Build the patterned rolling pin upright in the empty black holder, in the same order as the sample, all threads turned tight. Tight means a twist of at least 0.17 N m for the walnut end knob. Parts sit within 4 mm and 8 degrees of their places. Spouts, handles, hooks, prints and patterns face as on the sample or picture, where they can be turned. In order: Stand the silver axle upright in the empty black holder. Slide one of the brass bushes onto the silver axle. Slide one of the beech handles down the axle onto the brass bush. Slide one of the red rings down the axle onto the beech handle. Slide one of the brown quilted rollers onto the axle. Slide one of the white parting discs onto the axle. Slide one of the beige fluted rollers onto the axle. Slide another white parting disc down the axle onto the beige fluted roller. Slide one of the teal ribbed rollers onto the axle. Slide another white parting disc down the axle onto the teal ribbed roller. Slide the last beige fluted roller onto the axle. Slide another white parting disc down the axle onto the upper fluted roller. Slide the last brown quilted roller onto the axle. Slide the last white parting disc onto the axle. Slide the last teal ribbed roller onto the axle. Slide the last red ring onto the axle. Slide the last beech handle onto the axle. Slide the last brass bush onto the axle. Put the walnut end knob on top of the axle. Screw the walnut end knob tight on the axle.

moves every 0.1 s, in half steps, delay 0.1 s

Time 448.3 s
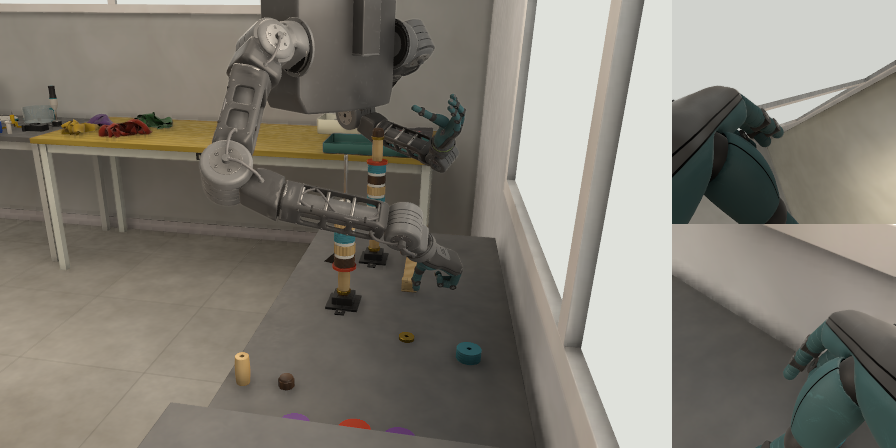C520 R559637529496592539600501509043t515506625i515587626m506544574r490540566e452570515 L564550613433437461433529568096t515512623i521394624m504394625r487393622e518569708

R526536457499536498500
R525536459498536499500
R525536459500534500500
R525536459500534500500
R525538459498536499500
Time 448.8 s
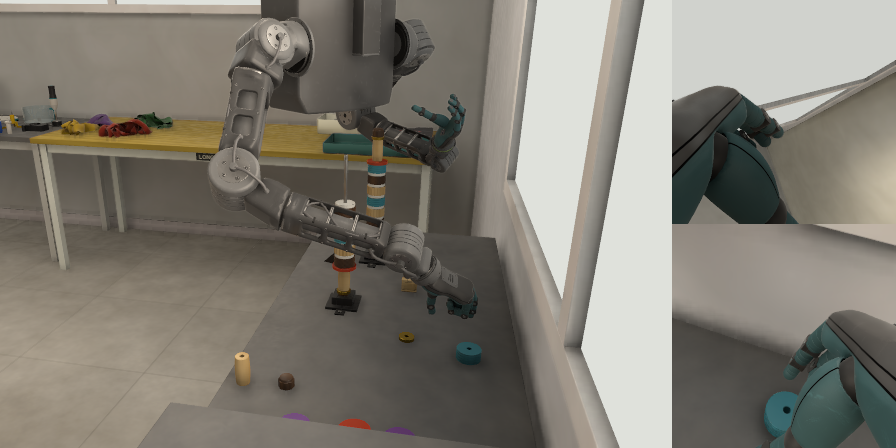C520 R567647517509592538597500476043t515506625i515587626m506544574r490540566e455574519 L564550613433437461433529568096t515512623i521394624m504394625r487393622e518569708

R524544463498536499500
R522548464498534499500
R517544474498526499500
R510536484498514499500
R504522493500506500500
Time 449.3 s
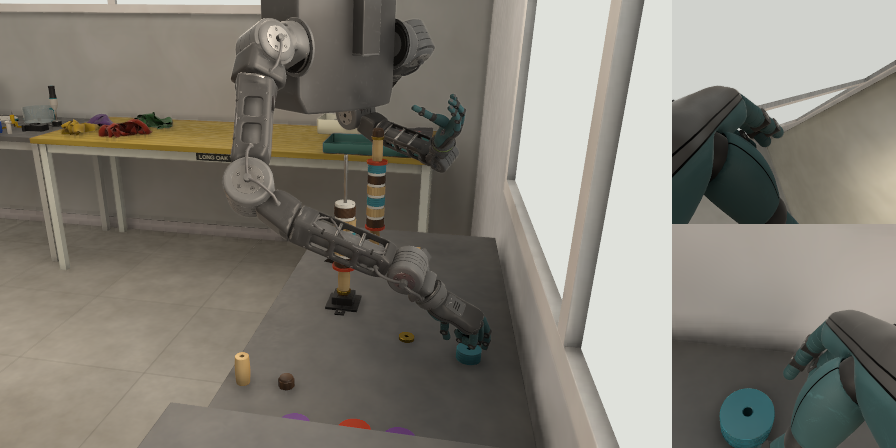C520 R572658509519592534588500453043t515506625i515587626m506544574r490540566e461580524 L564550613433437461433529568096t515512623i521394624m504394625r487393622e518569708

hold
hold
R502506507
R507512514
R511518522
